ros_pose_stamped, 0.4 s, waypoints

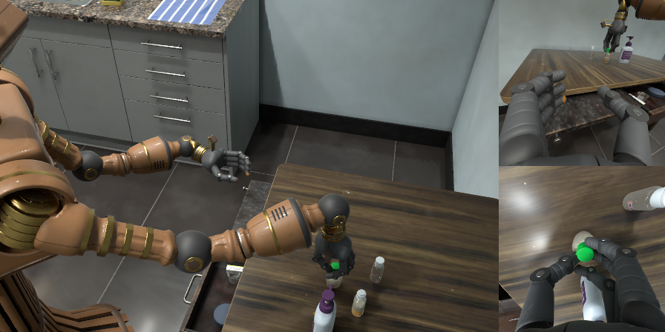R 710 -470 832, 8 -4 -100, 63 -77 9, 12, tips 0 -10 143, 23 13 146, 0 19 146, -23 -7 139. L 690 2 811, 40 -92 0, -92 -40 2, 50, tips 0 35 145, 23 -33 146, 0 -33 146, -23 -33 147. Camera 130 -1068 1931, 36 65 -67, 87 -50 -1
right_pose: {position: {x: 0.7104, y: -0.4704, z: 0.8324}, orientation: {x: 0.941, y: 0.335, z: 0.033, w: 0.034}}
right_gripper: {position: 0.0119}
right_thumb: {thumb_x: 0.0000, thumb_y: -0.0103, thumb_z: 0.1430}
right_index: {index_x: 0.0230, index_y: 0.0132, index_z: 0.1459}
right_middle: {middle_x: 0.0000, middle_y: 0.0193, middle_z: 0.1460}
right_ring: {ring_x: -0.0230, ring_y: -0.0069, ring_z: 0.1394}
left_pose: {position: {x: 0.6902, y: 0.0022, z: 0.8115}, orientation: {x: 0.596, y: -0.382, z: 0.588, w: 0.391}}
left_gripper: {position: 0.0505}
left_thumb: {thumb_x: 0.0000, thumb_y: 0.0350, thumb_z: 0.1451}
left_index: {index_x: 0.0230, index_y: -0.0327, index_z: 0.1465}
left_middle: {middle_x: 0.0000, middle_y: -0.0332, middle_z: 0.1464}
left_ring: {ring_x: -0.0230, ring_y: -0.0332, ring_z: 0.1468}

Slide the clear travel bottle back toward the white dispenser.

right_pose: {position: {x: 0.7115, y: -0.4693, z: 0.8302}, orientation: {x: 0.940, y: 0.337, z: 0.033, w: 0.034}}
right_gripper: {position: 0.0000}
right_thumb: {thumb_x: 0.0000, thumb_y: 0.0017, thumb_z: 0.1380}
right_index: {index_x: 0.0230, index_y: 0.0022, index_z: 0.1419}
right_middle: {middle_x: 0.0000, middle_y: 0.0063, middle_z: 0.1420}
right_ring: {ring_x: -0.0230, ring_y: -0.0070, ring_z: 0.1394}
left_pose: {position: {x: 0.6898, y: 0.0041, z: 0.8121}, orientation: {x: 0.596, y: -0.382, z: 0.588, w: 0.391}}
left_gripper: {position: 0.0509}
left_thumb: {thumb_x: 0.0000, thumb_y: 0.0355, thumb_z: 0.1454}
left_index: {index_x: 0.0230, index_y: -0.0326, index_z: 0.1469}
left_middle: {middle_x: 0.0000, middle_y: -0.0325, middle_z: 0.1468}
left_ring: {ring_x: -0.0230, ring_y: -0.0335, ring_z: 0.1468}
